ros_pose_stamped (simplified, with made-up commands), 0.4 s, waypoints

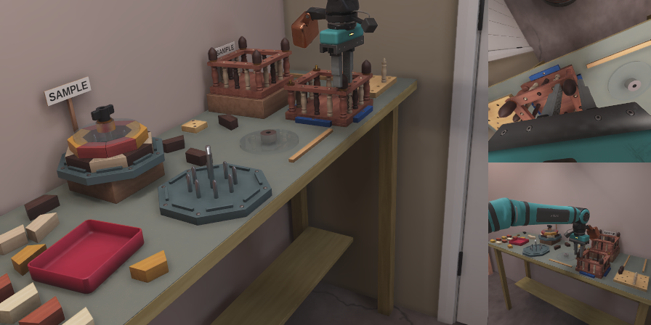R 690 33 973, 0 1 -100, -14 99 1, 30. Camera -127 950 1324, 73 -55 -41, -63 -77 -9
pose: {position: {x: 0.6896, y: 0.0335, z: 0.9727}, orientation: {x: 0.069, y: -0.998, z: -0.004, w: 0.000}}
gripper: {position: 0.0303}

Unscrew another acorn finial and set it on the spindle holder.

pose: {position: {x: 0.6898, y: 0.0333, z: 0.9728}, orientation: {x: -0.426, y: -0.905, z: -0.001, w: -0.002}}
